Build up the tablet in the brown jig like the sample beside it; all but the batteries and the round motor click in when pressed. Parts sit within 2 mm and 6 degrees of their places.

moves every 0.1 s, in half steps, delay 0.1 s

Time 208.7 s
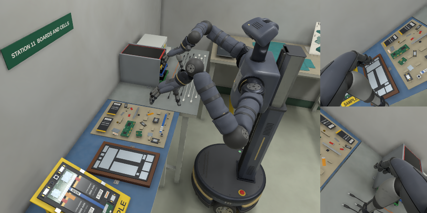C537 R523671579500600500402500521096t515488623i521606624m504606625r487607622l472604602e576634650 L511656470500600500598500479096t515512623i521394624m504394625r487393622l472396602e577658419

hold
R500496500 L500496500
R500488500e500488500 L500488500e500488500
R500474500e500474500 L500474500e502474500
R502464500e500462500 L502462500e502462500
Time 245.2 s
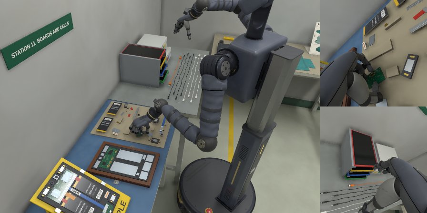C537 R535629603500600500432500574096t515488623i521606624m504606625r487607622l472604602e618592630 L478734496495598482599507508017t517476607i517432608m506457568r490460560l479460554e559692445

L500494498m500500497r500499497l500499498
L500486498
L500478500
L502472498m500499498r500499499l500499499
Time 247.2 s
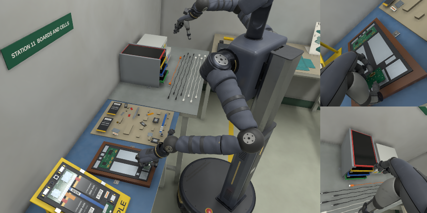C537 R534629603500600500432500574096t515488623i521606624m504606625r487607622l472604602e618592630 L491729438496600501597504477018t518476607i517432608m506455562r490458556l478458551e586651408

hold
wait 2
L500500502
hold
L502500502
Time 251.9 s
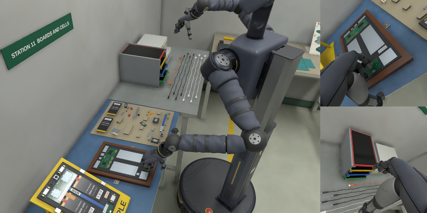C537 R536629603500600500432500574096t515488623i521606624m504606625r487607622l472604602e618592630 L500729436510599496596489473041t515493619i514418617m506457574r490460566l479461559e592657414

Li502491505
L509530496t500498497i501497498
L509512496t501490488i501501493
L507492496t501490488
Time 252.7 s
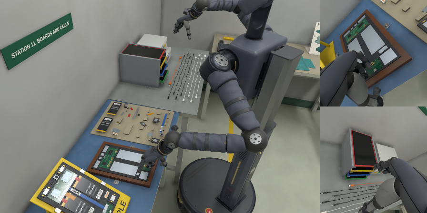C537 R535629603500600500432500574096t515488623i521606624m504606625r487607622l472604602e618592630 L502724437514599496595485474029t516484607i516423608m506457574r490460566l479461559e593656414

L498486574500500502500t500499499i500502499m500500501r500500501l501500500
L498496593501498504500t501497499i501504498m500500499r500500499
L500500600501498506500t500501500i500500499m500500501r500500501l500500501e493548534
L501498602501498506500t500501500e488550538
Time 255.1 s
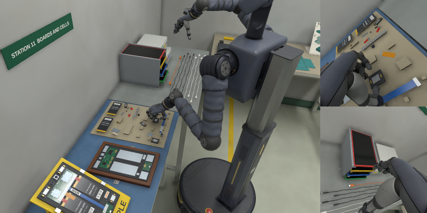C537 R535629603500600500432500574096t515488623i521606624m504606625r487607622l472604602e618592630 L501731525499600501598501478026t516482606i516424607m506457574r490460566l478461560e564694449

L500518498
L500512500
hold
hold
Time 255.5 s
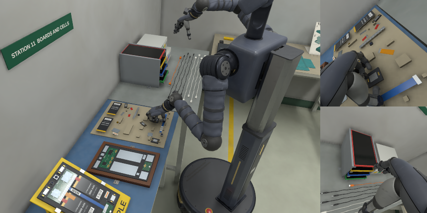C537 R535629603500600500432500574096t515488623i521606624m504606625r487607622l472604602e618592630 L501734525499600500598501478026t516482606i516424607m506457574r490460566l478461560e565693448

hold
L500498500t501495500i501505500
L500496500
Li500505500
Lt500498500i500504501
Li501504501
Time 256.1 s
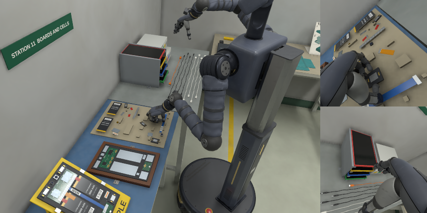C537 R535629603500600500432500574096t515488623i521606624m504606625r487607622l472604602e618592630 L501733525499600501598501478020t517478606i517429607m506457574r490460566l478461560e565693448

Lt499502500i500505500
Lt500501500i500501500
Lt500498499i500502499m500500499r500500499l501500499
Lt500496499i500502498m500500497r500500497l501500497
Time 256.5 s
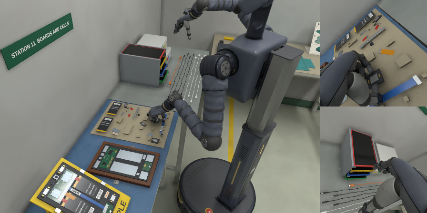C537 R535629603500600500432500574096t515488623i521606624m504606625r487607622l472604602e618592630 L501733525499600501598501478018t516478607i517433608m506457574r490460566l478461560e565693448

Lt501495499i501504498
Lt500495499i501506498m500500497r500500497l500500497
Li501507498m500500497r500500497l500500498
Lt500495498m500500497l501499498
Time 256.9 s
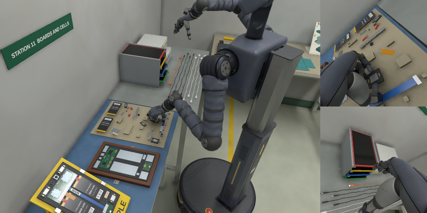C537 R535629603500600500432500574096t515488623i521606624m504606625r487607622l472604602e618592630 L501733525499600501598501478017t517476607i517432608m506457571r490460563l479461557e564693448

Lm500500497r500500497l501499498
hold
L500500500m500500497r500499497l500500498
L500494500
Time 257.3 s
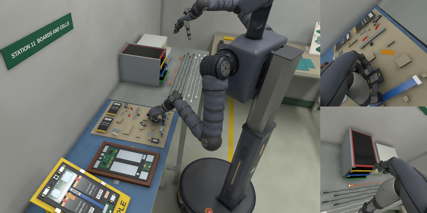C537 R535629603500600500432500574096t515488623i521606624m504606625r487607622l472604602e618592630 L501733525499600501598501478017t517476607i517432608m506457567r490460560l479460554e564693448

L500486500m500500497r500499498l500500498
L500478500
L499472496
L497468476m500499499r499499499l500499499
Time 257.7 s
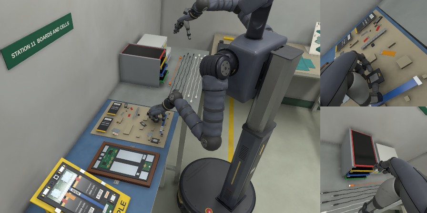C537 R535629603500600500432500574096t515488623i521606624m504606625r487607622l472604602e618592630 L501731524499600501598501478017t517476607i517432608m506457564r490459557l479460552e564693448

L495470452
L491482426
L489494408
L487500398
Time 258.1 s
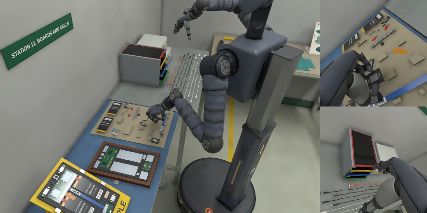C537 R535629603500600500432500574096t515488623i521606624m504606625r487607622l472604602e618592630 L500725515499600501598501478017t517476607i517432608m506456563r490458556l478459551e565689440

L487500398
L488498400e514426417
L488500400e515422423
L487500398e520420434
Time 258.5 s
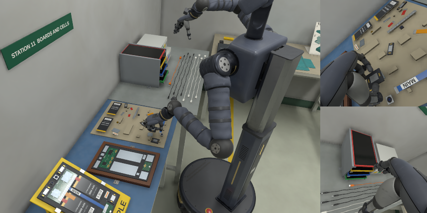C537 R535629603500600500432500573096t515488623i521606624m504606625r487607622l472604602e618592630 L497725493499600501598501478017t517476607i517432608m506456563r490458556l478459551e568675421

L489500398e522420442
L490500400e530430458
L488500400500502500500e545450480
L487500398e550466495
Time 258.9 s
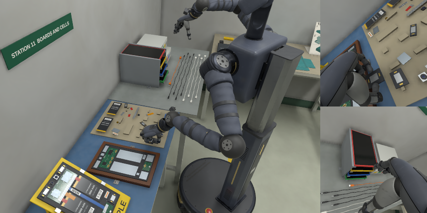C537 R535629603500600500432500574096t515488623i521606624m504606625r487607622l472604602e618592630 L494725471499600501598501478017t517476607i517432608m506456563r490458556l478459551e573659409

L489502398e545472498
L489502398e532472495
L490500400e527482500
L488500400e526496506
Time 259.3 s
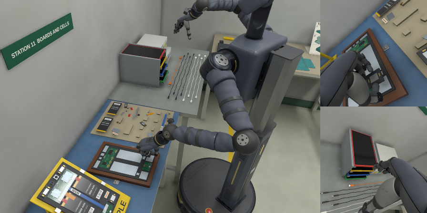C537 R535629603500600500432500574096t515488623i521606624m504606625r487607622l472604602e618592630 L491725449499600501597501477017t517476607i517432608m506456563r490458556l478459551e582651407

L488502402e519506510
L491514422e509518512
L493526444e504530518
L497522470e501524514
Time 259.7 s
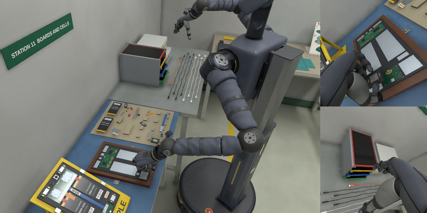C537 R535629603500600500432500574096t515488623i521606624m504606625r487607622l472604602e618592630 L489726429499600501597501477017t517476607i517432608m506456563r490458556l478459551e586652408

Le499510506
hold
hold
hold
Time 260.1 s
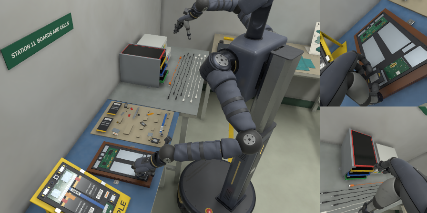C537 R534629603500600500432500573096t515488623i521606624m504606625r487607622l472604602e618592630 L488729425499600501597501477017t517476607i517432608m506456563r490458556l478459551e586654410

L502506502502500502500e504510507
L502514502504500501500e507520515
L502514500e505522515
L500510500t498495498m500499500r500499499l500499500e505520513
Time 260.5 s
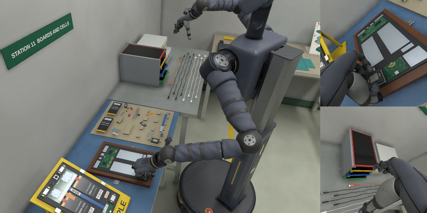C537 R535629603500600500432500574096t515488623i521606624m504606625r487607622l472604602e618592630 L489730426498600502597502477017t517476607i517432608m506456563r490458556l478459551e587657412

L500506500
hold
hold
Lt500498499i501504499
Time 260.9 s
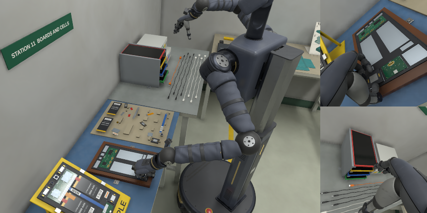C537 R535629603500600500432500574096t515488623i521606624m504606625r487607622l472604602e618592630 L489732426499600503597502477018t516476607i517432608m506455563r490457556l478458551e588659413

Lt501500500i500501500
Lt500502500i500498500
Lt499503500i499497500
Lt499505500i499494500r500500501
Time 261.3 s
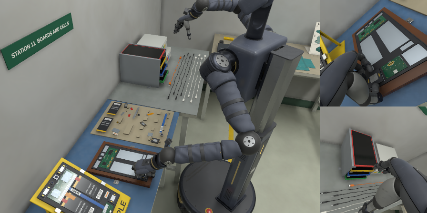C537 R535629603500600500432500574096t515488623i521606624m504606625r487607622l472604602e618592630 L489732426499600503597502477019t516477607i517431608m506455563r490457556l478458551e588659413

Lt500503500m500501505r500501502l500500503
Li500497499m500501506r500502506l500501504
Lm500500506r500501504l501503506
Lm500500506l501501503
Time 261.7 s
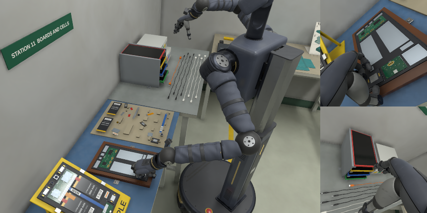C537 R535629603500600500432500574096t515488623i521606624m504606625r487607622l472604602e618592630 L489732426499600503597502477025t516481607i516426608m506456568r490459560l478459554e588659413

Lm500501505r500502503l500500502
Lm500501504r500502504l500500502
hold
Lr500500502
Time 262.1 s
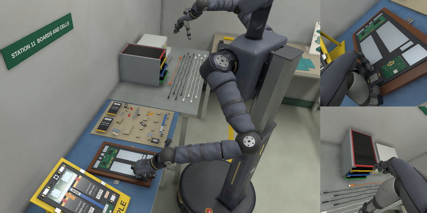C537 R535629603500600500432500573096t515488623i521606624m504606625r487607622l472604602e618592630 L489732426499600503597502477025t516481607i517426608m506457574r490461564l478460558e588659413

L502494500500500498500t499507505i499492507r500499501
L506484501499500494500t499512512i499490512r500499501l501501501e502500502
L510476498496500491500t499510511e508504506
L518474496495500489500t499505506i499495505e511508512
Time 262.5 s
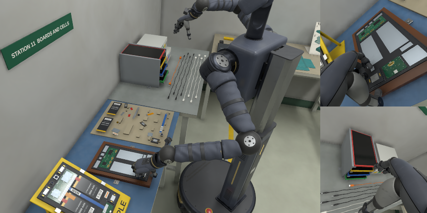C537 R534629603500600500432500574096t515488623i521606624m504606625r487607622l472604602e618592630 L490730426502600502597499477038t515490616i515416617m506457574r490460566l479461559e588659413

L523478495495500489500t499502502e513510513
L527484494495500489500t500501501e515506511
L527488494495500489500
L527494494497500488500
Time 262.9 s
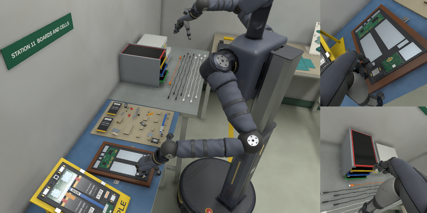C537 R535629603500600500432500574096t515488623i521606624m504606625r487607622l472604602e618592630 L495725424510600498597490477043t515493620i515413620m506457574r490460566l479461559e591661416

L521502493498500490500
L508508498
L502516500
L500524500
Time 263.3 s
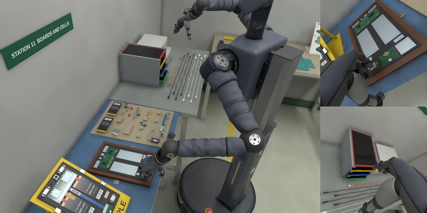C537 R535629603500600500432500574096t515488623i521606624m504606625r487607622l472604602e618592630 L499726423515599497596485478043t515493620i515413620m506457574r490460566l479461559e592659415

L500528500
L504538499
L506540499i501496502
L508536498i501494503
